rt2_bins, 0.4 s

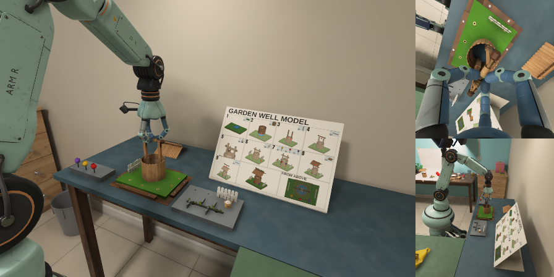R 424 12 163, 0 0 -100, 100 -5 0, 6, tips 0 -17 133, 7 5 131, -6 5 132. Base. Camera -148 -398 454, 87 31 -37, 35 -94 4

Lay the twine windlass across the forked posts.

0 128 128 121 128 128 128 255 128 128 128 128 128 128 128 128 128 128 128 128
